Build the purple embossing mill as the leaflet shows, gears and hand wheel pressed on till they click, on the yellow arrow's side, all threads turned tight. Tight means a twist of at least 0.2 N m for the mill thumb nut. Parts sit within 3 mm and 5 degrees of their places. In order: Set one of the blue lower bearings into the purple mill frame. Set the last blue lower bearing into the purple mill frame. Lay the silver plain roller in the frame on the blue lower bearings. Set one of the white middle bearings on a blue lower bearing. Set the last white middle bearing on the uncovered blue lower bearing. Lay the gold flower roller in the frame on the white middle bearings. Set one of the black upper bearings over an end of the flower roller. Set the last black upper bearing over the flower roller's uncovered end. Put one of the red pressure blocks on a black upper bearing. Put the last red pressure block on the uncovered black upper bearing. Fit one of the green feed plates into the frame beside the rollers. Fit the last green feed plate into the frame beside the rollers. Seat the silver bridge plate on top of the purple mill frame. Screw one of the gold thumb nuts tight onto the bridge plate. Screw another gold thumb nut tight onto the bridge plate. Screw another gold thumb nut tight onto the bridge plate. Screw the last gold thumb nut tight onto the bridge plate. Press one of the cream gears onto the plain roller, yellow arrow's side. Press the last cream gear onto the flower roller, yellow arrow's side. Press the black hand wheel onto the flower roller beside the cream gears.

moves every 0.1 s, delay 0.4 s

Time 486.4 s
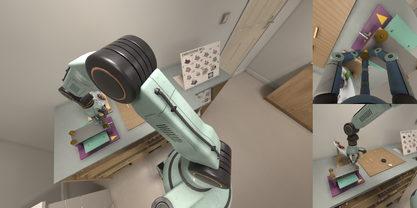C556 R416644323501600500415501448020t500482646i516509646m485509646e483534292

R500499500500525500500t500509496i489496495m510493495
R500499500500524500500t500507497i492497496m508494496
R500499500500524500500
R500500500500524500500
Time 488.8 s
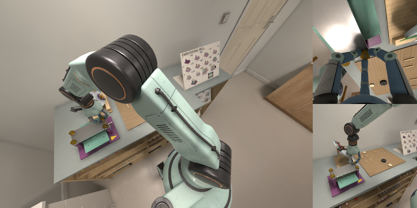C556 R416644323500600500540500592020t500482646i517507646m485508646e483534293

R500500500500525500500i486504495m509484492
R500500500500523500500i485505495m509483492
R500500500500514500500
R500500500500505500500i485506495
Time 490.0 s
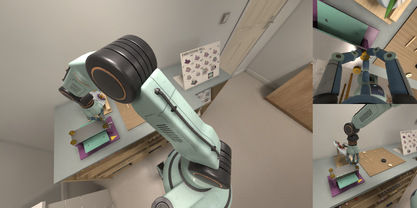C556 R416644323500600500591500540019t500483646i516504645m486512646e483534292

Rt500508497i492498497m508490495
Rt500503499i497499499m502495499
Rt500499500i501501500m499500500
Rt500497500i502502500m496501500
Rt500495500i504503500m495501500
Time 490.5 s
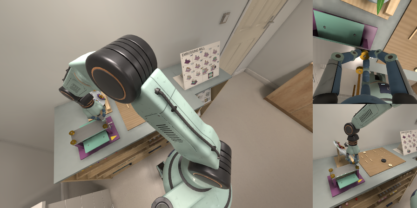C556 R416644323500600500596500529020t500482646i513511646m487512646e483534292

Rt500493500i506502500m492500500
Rt500495500i506501500m492499500
Ri504499500m495499500
R500500500500496500500m498499500
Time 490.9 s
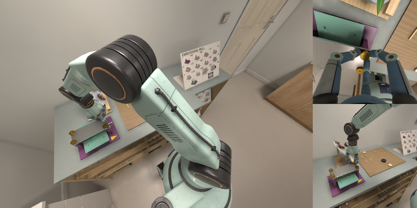C556 R416644323500600500596500528025t500480646i515513646m485515646e483534292

R500500500500478500500i502499500
R500500500500458500500
R500500500500450500500
R500500500500448500500
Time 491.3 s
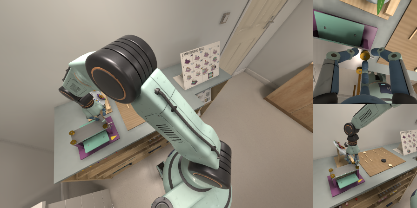C556 R416644323500600500596500529036t500474646i521513646m477514646e483534293

R500500500500447500500
R500500500500447500500
R500500500500447500500
R500500500500447500500
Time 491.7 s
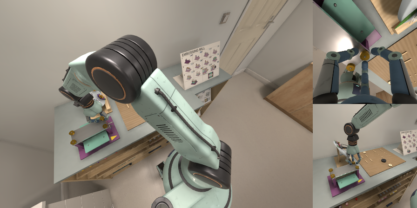C556 R416644323500600500561500579036t500474646i523513646m477513646e483534292

R500500500500448500500
R500500500500452500500
R500500500500470500500
R500500500500489500500
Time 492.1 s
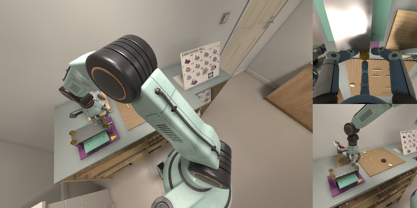C556 R416644323500600500495500600036t500474646i523513646m477513646e483534293

hold
hold
hold
hold
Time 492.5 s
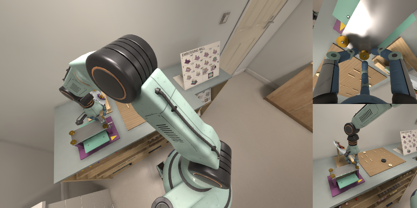C556 R416644323500600500434500575036t500474646i523513646m477513646e483534293

hold
Rt500504500i497499500m504498500
R501500500500500499500
Rt500504500m504498500
R501501500t500504500i497498500m504498500
Rt500504500i497498500m504498500
R501501500500502500500t500504500m504497500
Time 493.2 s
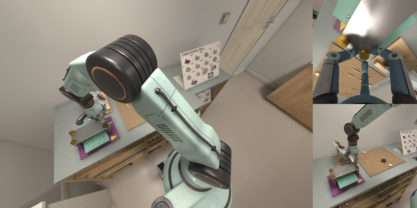C556 R416644323500600500434500575035t500475646i522513646m478513646e483534293

R500501500500510500500t500504500i497498500m504497500
R500500500500519500500t500499500i501500500m500499500
R500500500500524500500t500503498i495498498m505497497
R500501500500525500500t500507496i489495495m510493494
